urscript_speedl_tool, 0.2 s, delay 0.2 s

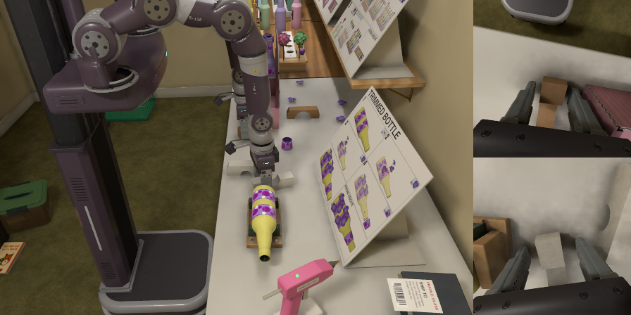R 35 754 935, 0 100 0, -21 0 98, 70. L -10 753 1230, 0 100 0, 3 0 100, 50. Base. Camera 777, -3 57 82, 100 5 0

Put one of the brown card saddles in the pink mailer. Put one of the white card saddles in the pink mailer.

speedl(in_tool([0.002, 0.000, 0.000, 0.00, 0.01, 0.00]), a=5) # right
rq_move(255) # right
speedl(in_tool([-0.004, -0.002, 0.000, 0.00, 0.01, 0.00]), a=5) # left
rq_move(255) # left
set_base([0.000, 0.000, 0.00])
